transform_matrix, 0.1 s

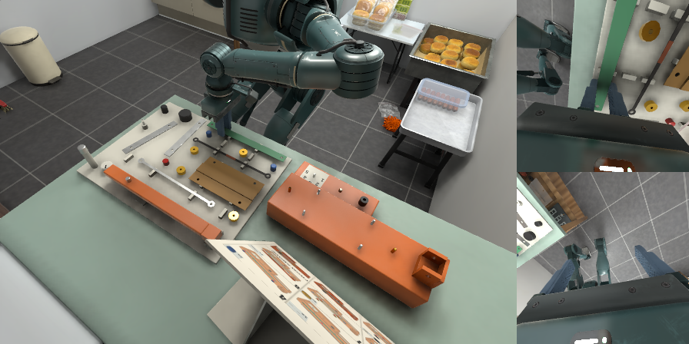R 357 -214 268, 0 0 -100, 0 -100 0, 110. L 350 227 27, 0 0 -100, 95 32 0, 21. Base. Camera 649 726 561, -41 -46 -79, -77 64 2
right matrix: 1.000 0.000 0.000 0.357 0.000 -1.000 0.000 -0.214 0.000 0.000 -1.000 0.268; gripper: 0.110
left matrix: -0.319 0.948 0.000 0.350 0.948 0.319 -0.002 0.227 -0.002 -0.001 -1.000 0.027; gripper: 0.021
base: 0.000 0.000 0.000

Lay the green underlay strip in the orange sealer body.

left matrix: -0.319 0.948 0.001 0.347 0.948 0.319 -0.002 0.235 -0.002 0.000 -1.000 0.047; gripper: 0.017
